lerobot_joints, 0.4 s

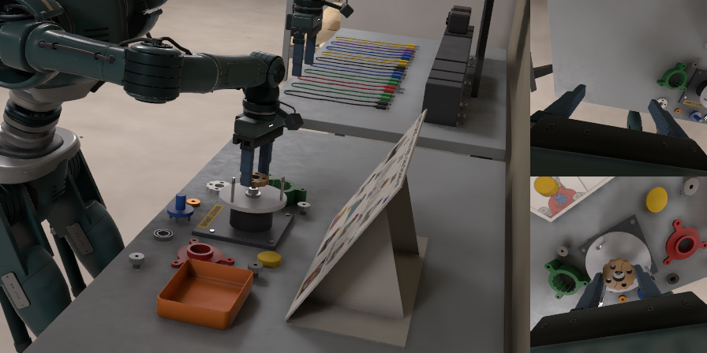R joints 92 20 -99 94 -89 81 -92, 450 -36 932, -1 0 -100, -25 -97 0, 54. L joints 112 66 -102 101 -80 97 -145, 440 352 1062, 0 0 -100, 0 -100 0, 110. Torso joints 405. Base. Camera 841 -1533 1540, -22 90 -37, 96 27 8
{"right_j1.pos": 91.6, "right_j2.pos": 19.7, "right_j3.pos": -99.1, "right_j4.pos": 93.6, "right_j5.pos": -88.6, "right_j6.pos": 81.5, "right_j7.pos": -92.1, "right_grip.pos": 49, "left_j1.pos": 112.5, "left_j2.pos": 66.1, "left_j3.pos": -102.0, "left_j4.pos": 101.1, "left_j5.pos": -79.5, "left_j6.pos": 96.7, "left_j7.pos": -145.3, "left_grip.pos": 100, "t1.pos": 405.0, "forward.pos": 0.0, "left.pos": 0.0, "turn_left.pos": 0.0}

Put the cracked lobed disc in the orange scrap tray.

{"right_j1.pos": 95.5, "right_j2.pos": 24.0, "right_j3.pos": -96.2, "right_j4.pos": 96.4, "right_j5.pos": -85.1, "right_j6.pos": 85.6, "right_j7.pos": -94.8, "right_grip.pos": 41, "left_j1.pos": 112.5, "left_j2.pos": 66.1, "left_j3.pos": -102.0, "left_j4.pos": 101.1, "left_j5.pos": -79.5, "left_j6.pos": 96.8, "left_j7.pos": -145.2, "left_grip.pos": 100, "t1.pos": 404.9, "forward.pos": -0.2, "left.pos": 0.0, "turn_left.pos": 0.0}
